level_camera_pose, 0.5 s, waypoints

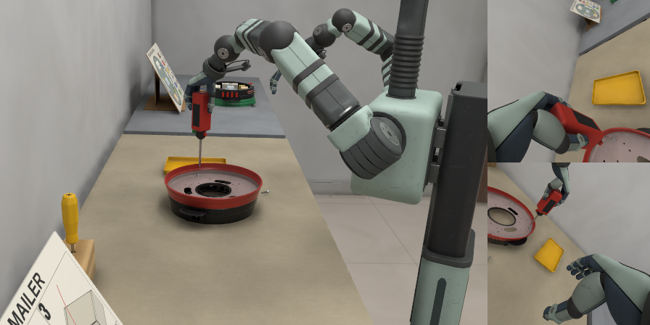R 151 334 1641, 0 100 0, -99 0 16, 70, tips 12 -2 104, 17 81 106, 3 81 105, -11 81 102. L -101 357 1478, 0 100 0, 78 0 -63, 36, tips 13 -11 105, 18 -60 105, 4 -60 106, -10 -61 102. Base. Camera 611, 2 33 94, 100 -5 0
R538583660500600500401500516070t500500500i500500500m500500500r500500500 L475589619500600500578500437036t500500500i500500500m500500500r500500500 B500500500

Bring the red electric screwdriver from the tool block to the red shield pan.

R538583660500600500401500516071 L474591619500600500578500437022t500470492i499517495m500509496r500504499
